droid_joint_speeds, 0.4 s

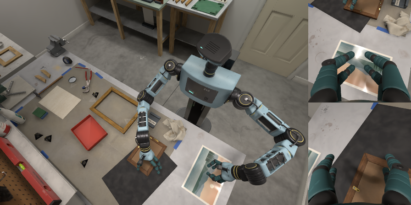R joints 58 17 -48 76 53 -68 110, 650 -24 62, 46 44 -77, 41 -88 -26, 112, tips 19 -66 131, 19 66 131, -19 66 131, -19 -66 131. L joints 66 78 -55 107 111 -76 48, 474 272 149, 20 -53 -82, -93 -36 0, 22, tips 19 19 131, 19 -19 131, -19 -19 131, -19 19 131. Torso joints 659. Base. Camera 697 113 1047, -38 -33 -86, -58 82 -6

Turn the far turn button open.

[-0.05, 0.07, 0.03, 0.05, 0.02, 0.01, -0.04, 0.00, 0.000, 0.000, 0.000, 0.000, 0.000, 0.000, 0.000, 0.000, 0.000, 0.000, 0.000, 0.000, 0.00, 0.00, 0.00, 0.00, 0.00, 0.00, 0.00, 0.80, 0.000, 0.000, 0.000, 0.000, 0.000, 0.000, 0.000, 0.000, 0.000, 0.000, 0.000, 0.000, 0.000, 0.000, 0.000, 0.000]
